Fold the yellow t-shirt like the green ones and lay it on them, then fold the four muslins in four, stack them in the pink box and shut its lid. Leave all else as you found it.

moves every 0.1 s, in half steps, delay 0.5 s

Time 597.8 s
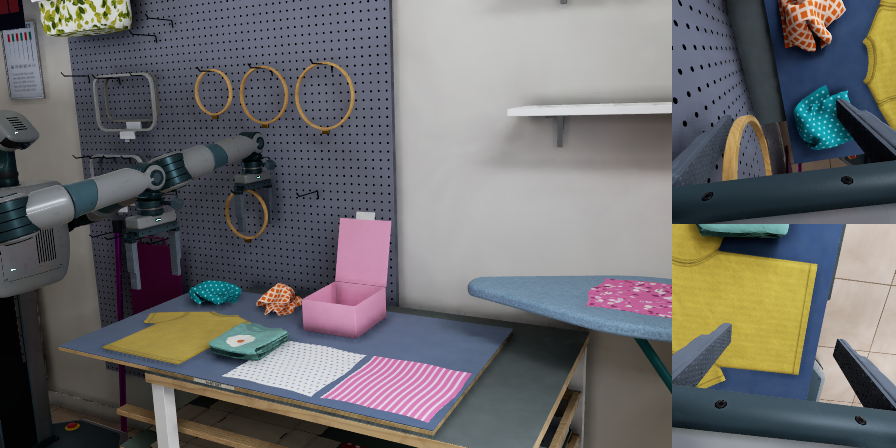C511 R381609658500600500449500414128e322554598 L431599771499600500449500414128e382544703

L512494491
L512494491
L512496491
L509496492
L509496492
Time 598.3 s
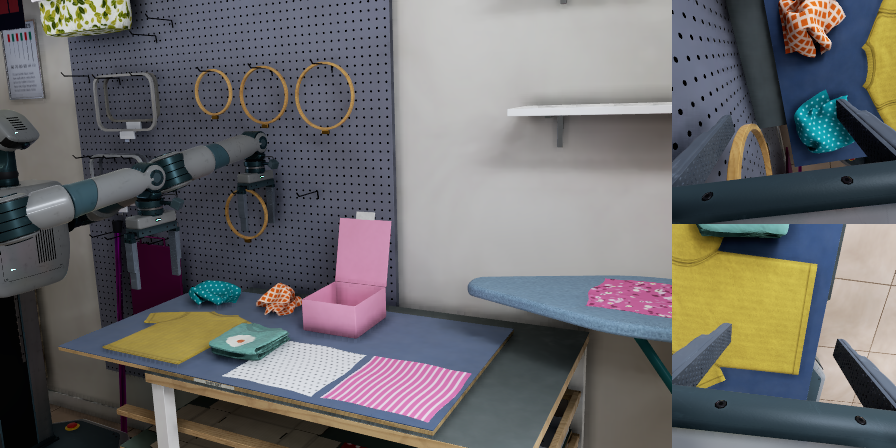C511 R381609658500600500449500414128e322554598 L434599770500600500449500414128e382544704

L510494490
L510494490
L510494490
L512494491
L512494491
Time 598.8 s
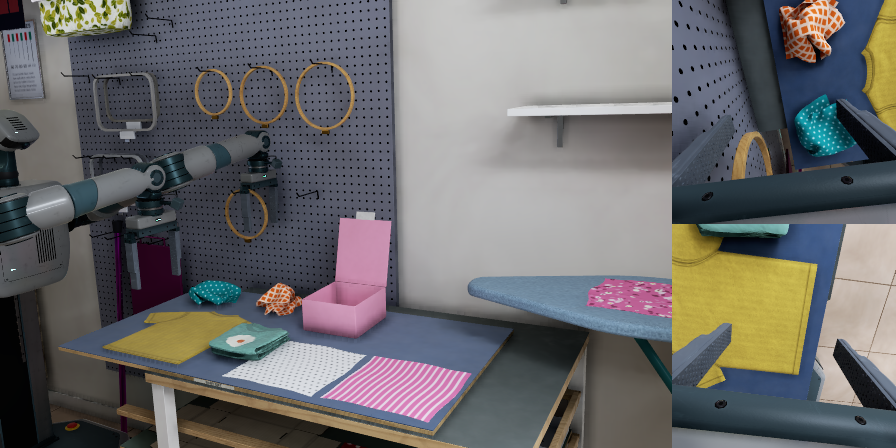C511 R381609658500600500449500414128e322554598 L436598768499600500449500414128e383544704

L512494491
L512496491
L510496490
L510494490
L510494490
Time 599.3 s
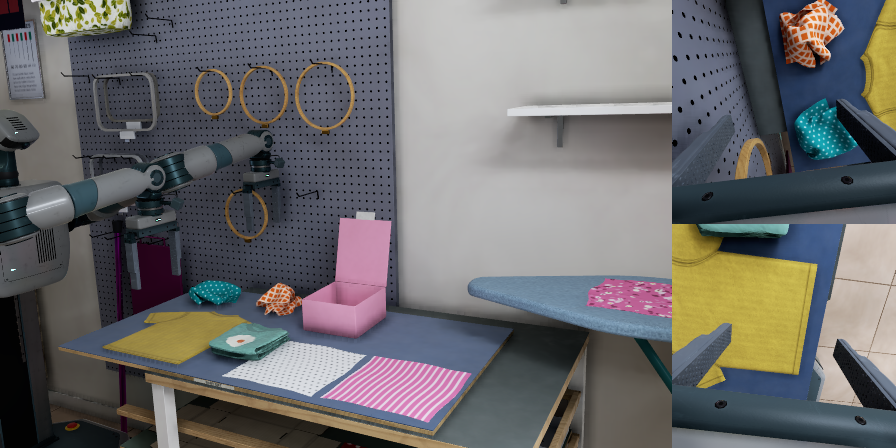C511 R381609658500600500449500414128e322554598 L439598766499600500449500414128e383544704

L512494491
L512494491
L512494491
L509496492
L505496494
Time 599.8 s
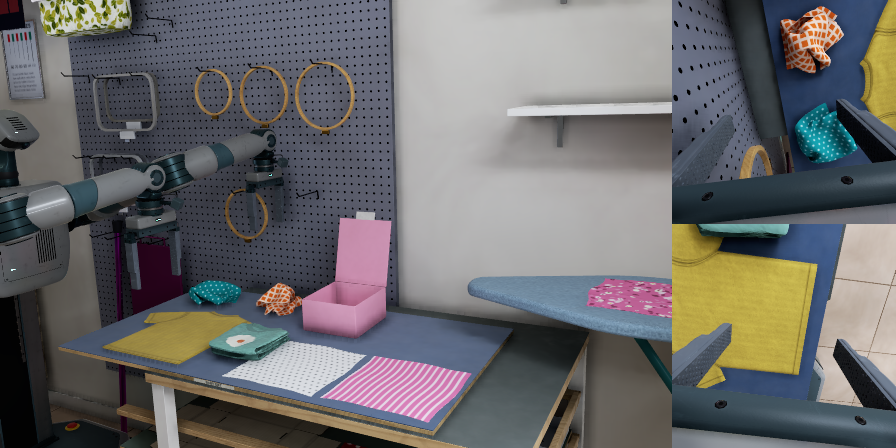C511 R381609658500600500449500414128e322554598 L442597764499600500448500414128e383544705

hold
L500496497
hold
hold
hold
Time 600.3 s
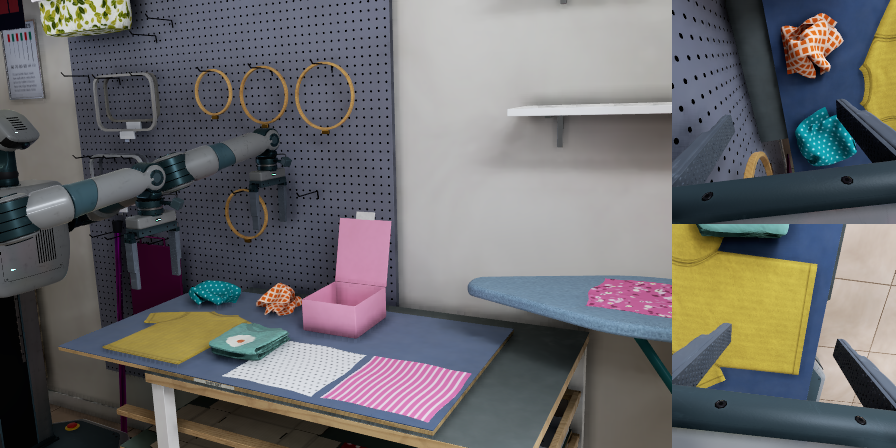C511 R381609658500600500449500414128e322554598 L444597763499600500449500414128e384544705

hold
hold
L496496499
L494494501
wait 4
B500496500
B500488500
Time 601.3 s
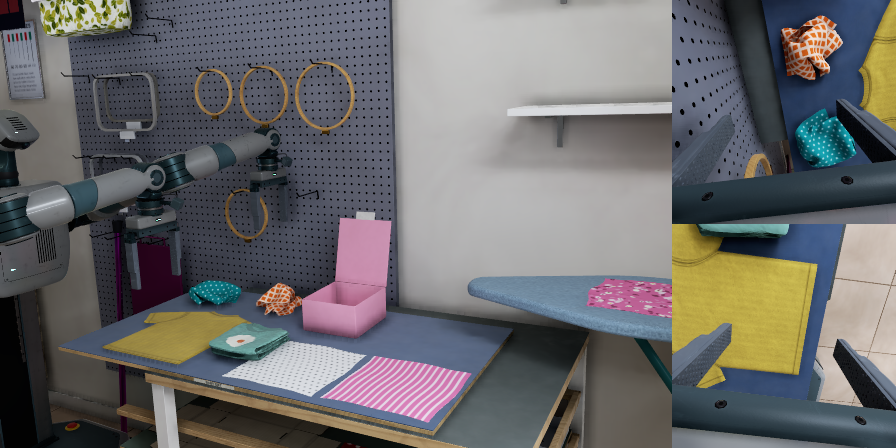C511 R381609658500600500449500414128e322554598 L445596762500600500449500414128e384544705

B500477500
L495494494 B500467500
B500458500
B500450500
B500443500
B500437501
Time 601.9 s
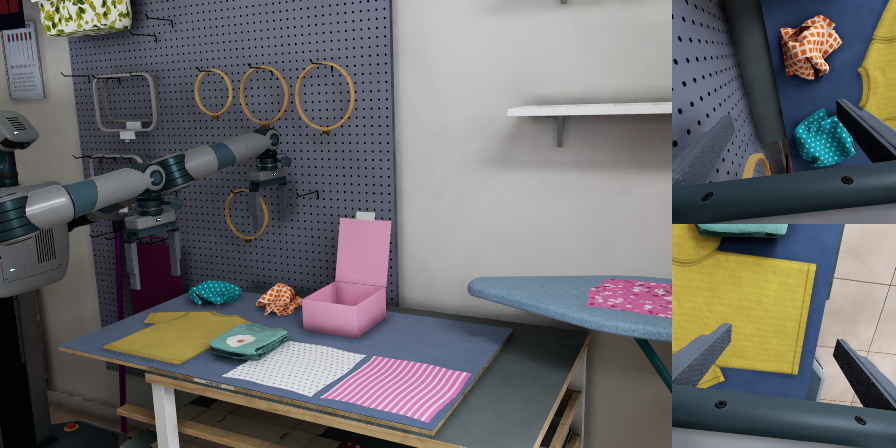C511 R380609657499600500449499414128e321554596 L444596761499600500449499414128e383544704

B500433501
B500431500
B500430499
B500431500
B500434500
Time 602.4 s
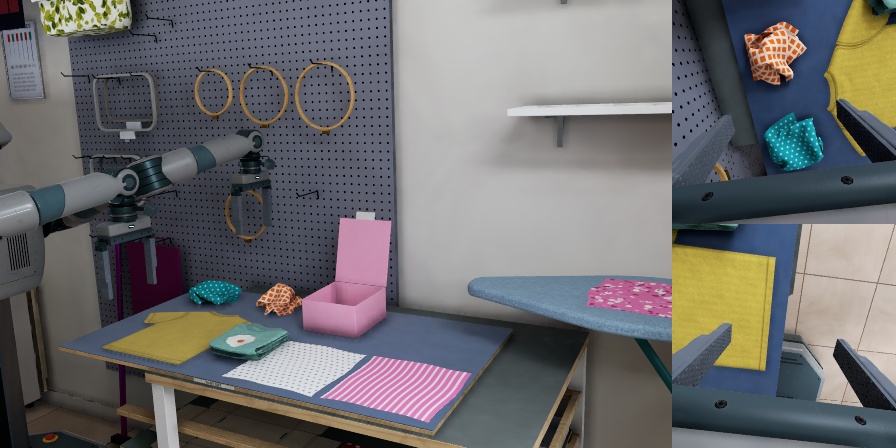C511 R368609637500600500449500414128e309554576 L432596741500600500449500414128e371544684

B500438500
B500443500
B500449500
B500458500
B500467500
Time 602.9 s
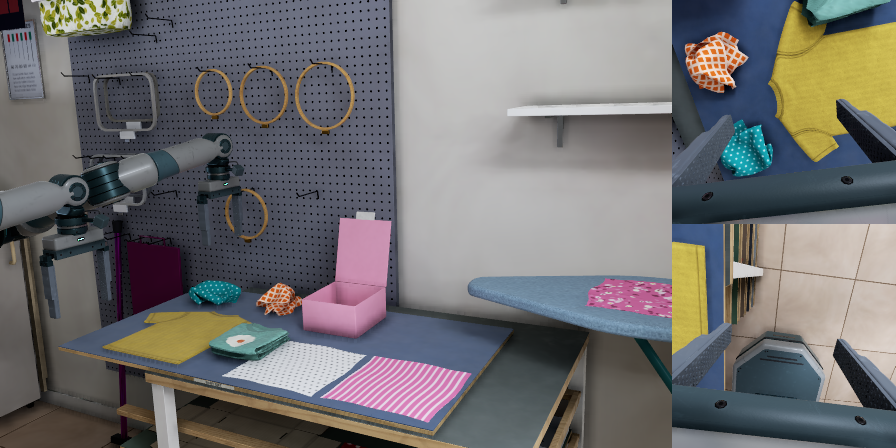C511 R349609605500600500449500414128e291554545 L413596710500600500449500414128e352544653

B500477500
B500487500
B501495501
B502497506
B505495512
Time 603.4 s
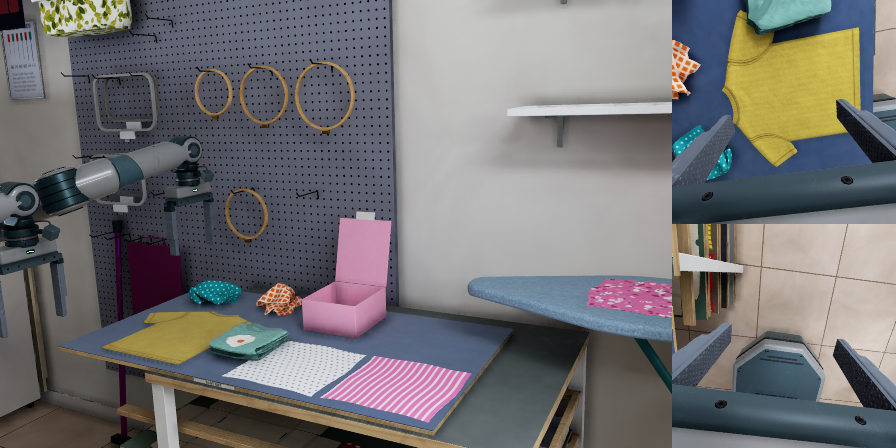C511 R334609580500600500449500414128e276554520 L398596684500600500449500414128e337544628

B509491519
B512487526
B515483533
B518481539
B521479544
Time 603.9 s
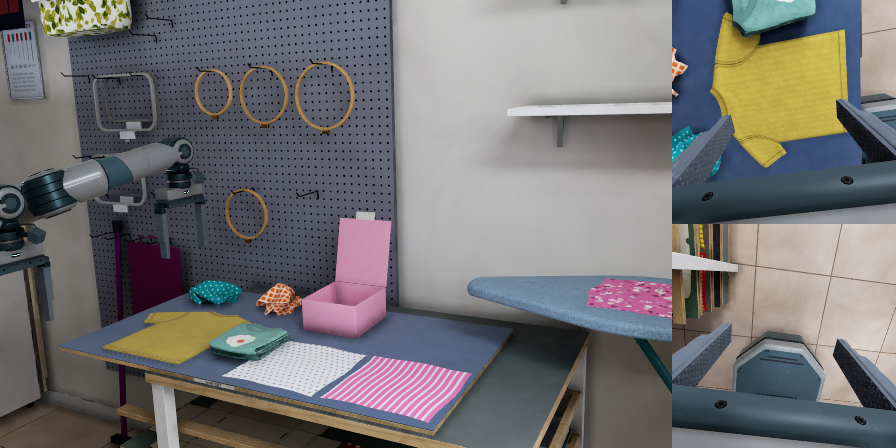C511 R331609575500600500449500414128e273554515 L395596680500600500449500414128e334544622

B523476550
B526473556
B529471562
B531469566
B533467570
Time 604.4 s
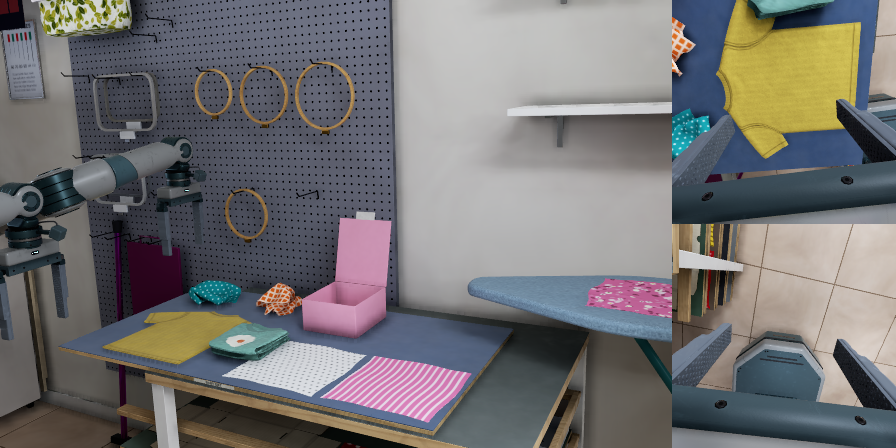C511 R340609579500600500459500409128e288554513 L392596690500600500458500409128e338544627

B535466574
B537464578
B539463580
B540462583
B541461585
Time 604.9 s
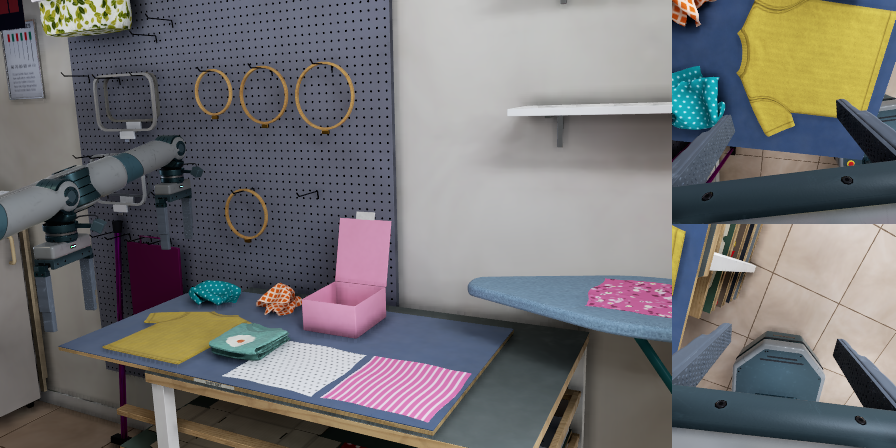C511 R355609590500600500479500402128e318554514 L382596709500600500478500402128e343544636

B541460586
B541460587
B541460587
R498498499 B542460587
B541461585
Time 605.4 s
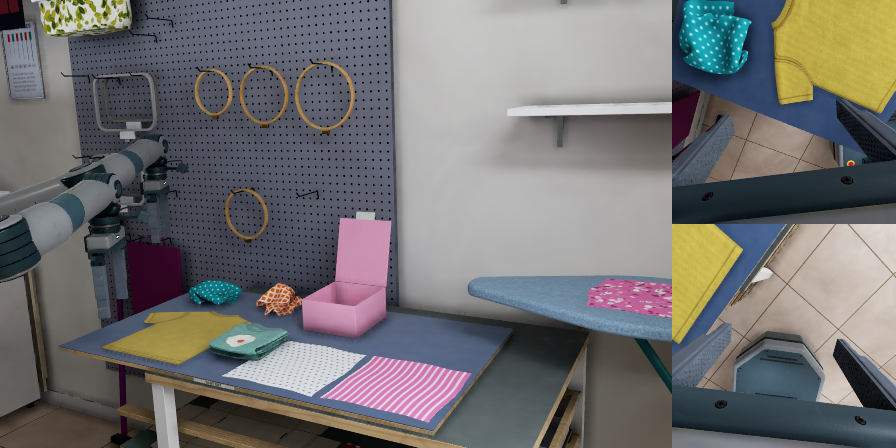C511 R371609609500600500507500400128e358554526 L364596731500600500507500400128e347544650

B540461584
B539462582
B538463580
B537465577
B535466574
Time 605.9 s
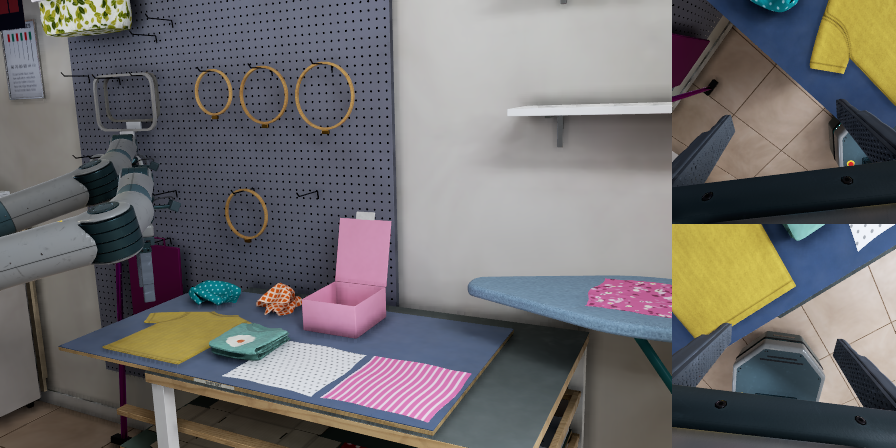C511 R382609635500600500539500408128e396554552 L336596748500600500538500408128e346544666

B533467569
B530469565
B528472560
B526474555
B523477549
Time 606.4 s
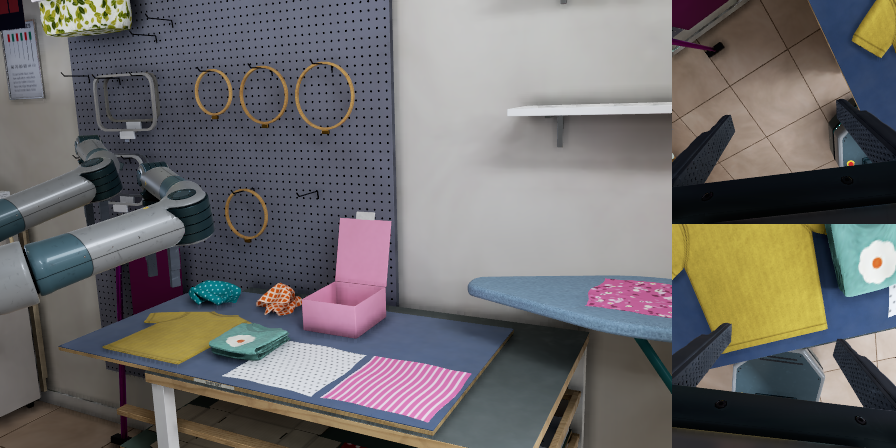C511 R385609661500600500564500423128e422554586 L307596756500600500564500423128e341544680

B520479544
B517482537
B514485531
B511489524
B508491518
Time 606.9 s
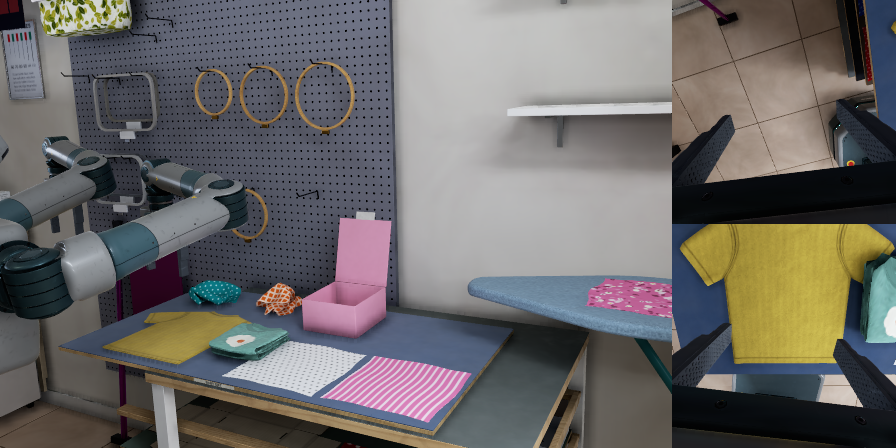C511 R381609681500600500580500440128e435554617 L284596756500600500580500440128e334544690

B505495511
hold
hold
hold
hold
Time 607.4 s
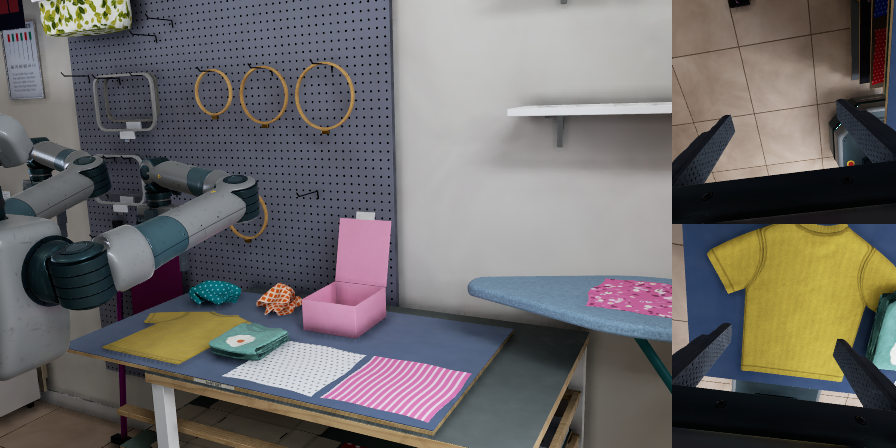C511 R377609692500600500587500451128e439554636 L271596753500600500587500451128e329544694

hold
R491510488500500500492
R478520479500500500482
R467534468
R460542460500500500487
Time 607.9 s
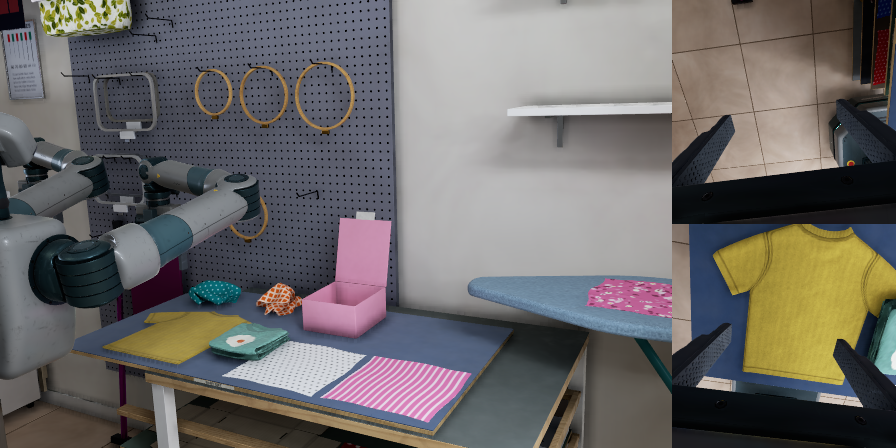C511 R376609694500600500588500453128e439554638 L269596753500600500588500453128e329544695

R452550454500502500500
R447554451500502500486
R442558447
R440562443500500500486
R438564442
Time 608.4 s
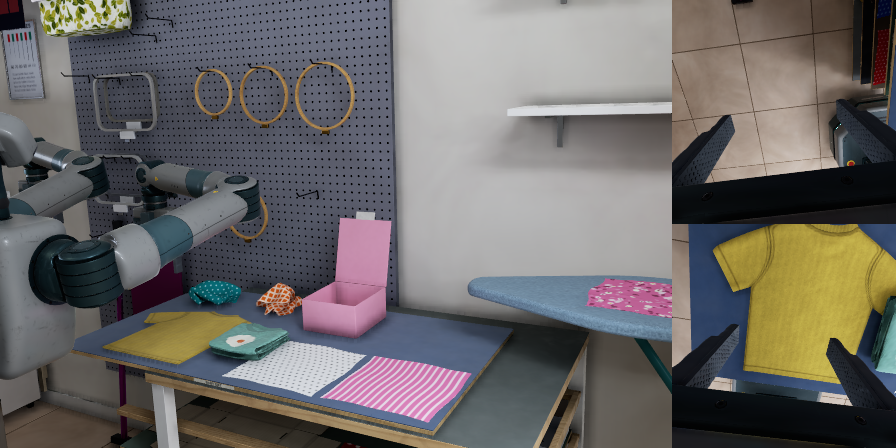C511 R374612692500600500588500453110e439555639 L269596753500600500588500453128e329544695

R438564442502502501487
R440562443
R442562445499502502489
R445558447
R448554452499500502493
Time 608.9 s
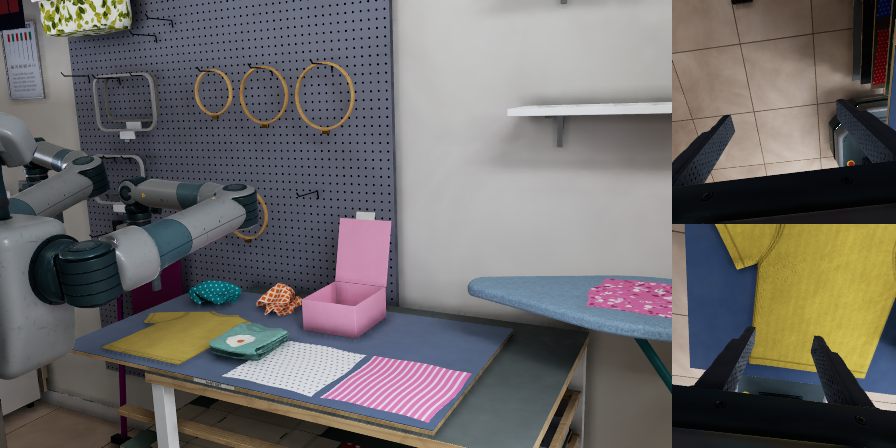C511 R365621684501600500588499452070e437561641 L269596753500600500588500453128e329544695

R453546456
R462538464
R475526474
R486514485500502500500
hold
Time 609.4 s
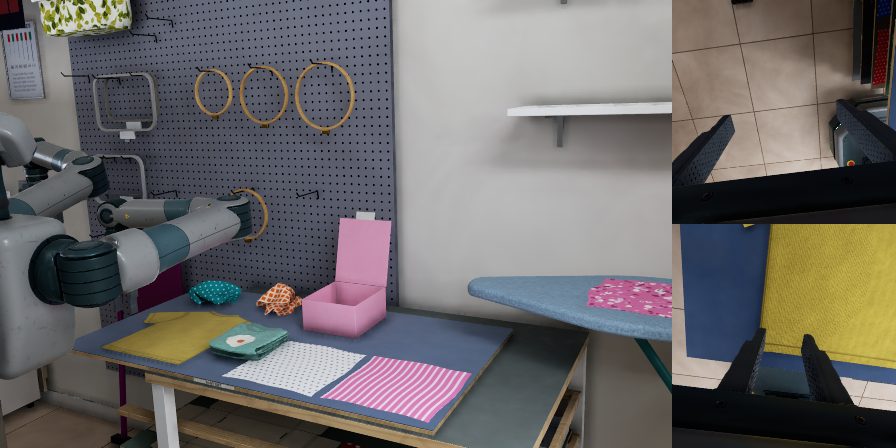C511 R352635673500600500587500451045e432568645 L269596753500600500588500453128e329544695

hold
hold
hold
hold
hold
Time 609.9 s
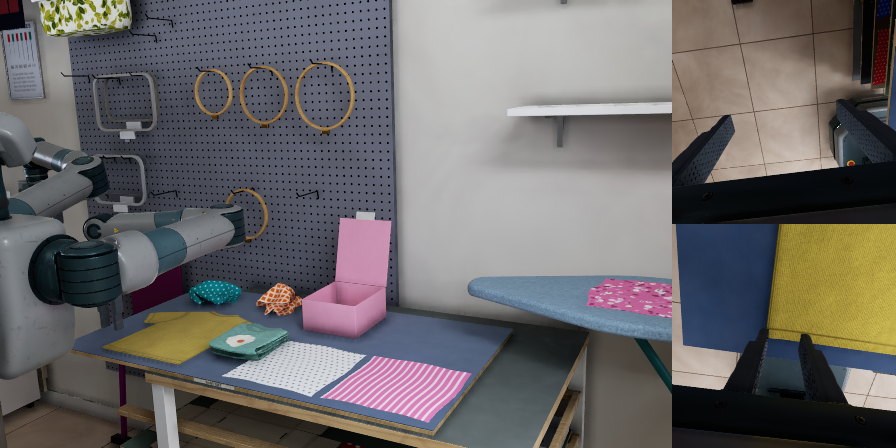C511 R345642666500600500587500451038e427573647 L269596753500600500588500453128e329544695

R501496496
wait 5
L500496497
L495496496502498501500
L490494497502496501500
L484494498503492502500e495512506
L478492499505490504500e492516511
L473490500505488506500e493524512
L468488499505486506500e491524513
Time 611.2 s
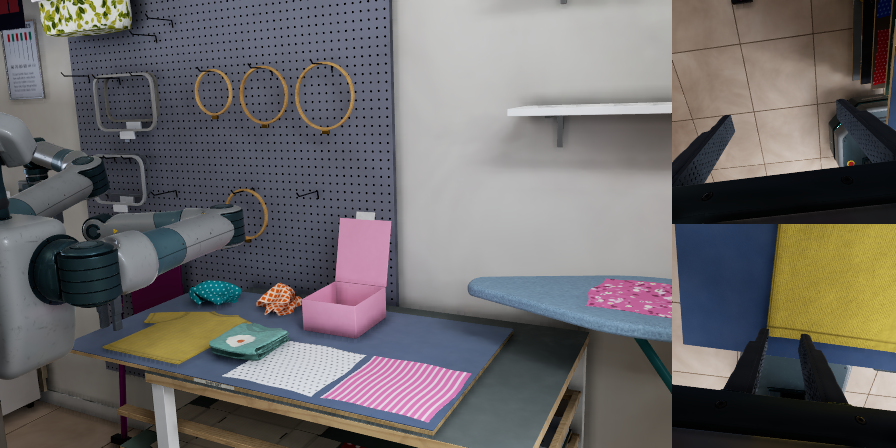C511 R345642666500600500587500451038e427573647 L269596753500600500588500453128e329544695

L463486500507486508500e489526514
L458484499508484509500e485524517
L453480500510482510500e485526517
L448478499512478511500e484532518
L444474498513476512500e484538518
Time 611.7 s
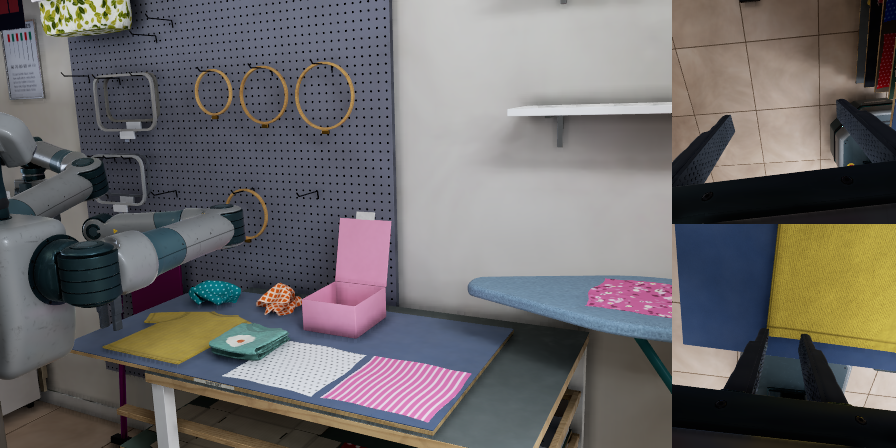C511 R345642666500600500587500451038e427572647 L265595753498600502590502457128e328546696

L443470500514476515500e484540518
L441466499514476515500e480544520
L440462498515476516500e481548519
L440458498519474519500e477550521
L440452498520474520500e480550517
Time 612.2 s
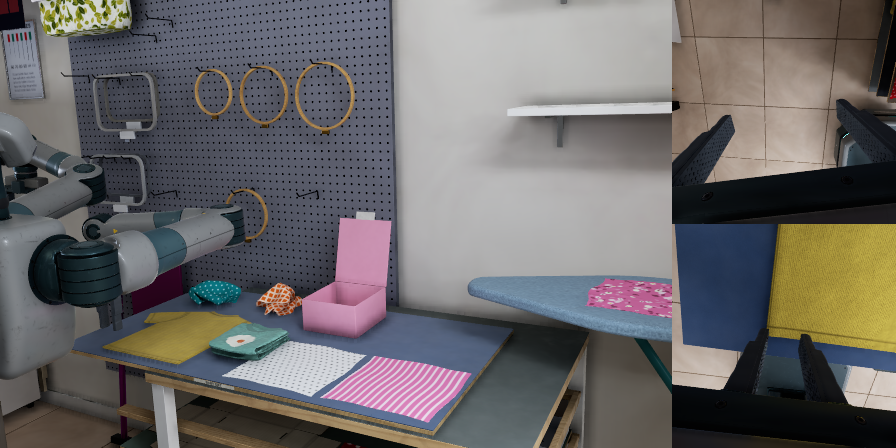C511 R345642666500600500587500451038e427573647 L257593753492600506594509468128e326550698

L442448497522474521500e476554519
L445442497523476522500e473558520
L450436498524478525500e471562519
L456432500527478527500e473562517
L466428500527480530500e473566517
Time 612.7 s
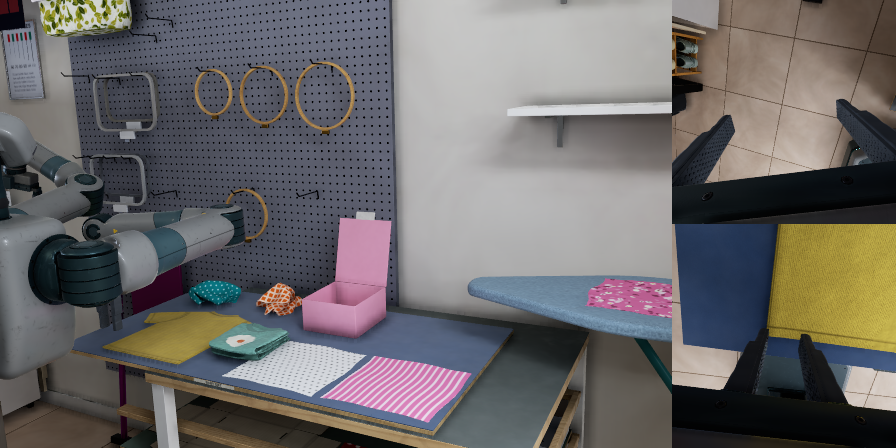C511 R345642666500600500587500451038e427573647 L246587754481597514597521485128e322558702

L473422500529482531500e471570513
L484422501529484531500e469572512
L494418505531486533500e464574511
L508418506531490535500e460576510
L523420509530494537500e460578508
